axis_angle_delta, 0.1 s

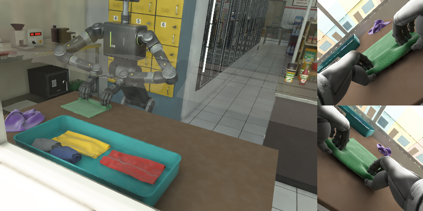R 373 -17 822, 27 9 -96, 95 14 28, 21, tips 15 29 125, 21 66 125, 4 64 125, -13 64 122, -28 66 109. L 378 131 823, 27 -8 -96, -95 13 -28, 21, tips 15 -28 124, 21 -64 126, 4 -64 125, -13 -65 122, -28 -66 109. Base. Camera 1587 1092 1463, -83 -40 -38, -46 88 9

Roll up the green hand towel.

right position: 0.2 0.1 0.0; rotation: -0.14 0.99 -0.01 0.1; gripper: 1.3; thumb: 0.0 0.5 0.0; index: 0.0 -0.2 0.1; middle: 0.0 -0.5 0.0; ring: 0.0 -0.6 0.0; little: 0.0 -0.5 0.0
left position: 0.3 0.0 0.0; rotation: -0.85 0.46 -0.24 0.1; gripper: 1.3; thumb: 0.0 -0.2 0.0; index: 0.0 0.6 0.0; middle: 0.0 0.5 0.0; ring: 0.0 0.5 0.0; little: 0.1 0.5 0.0
base: 0.0 0.0 0.0
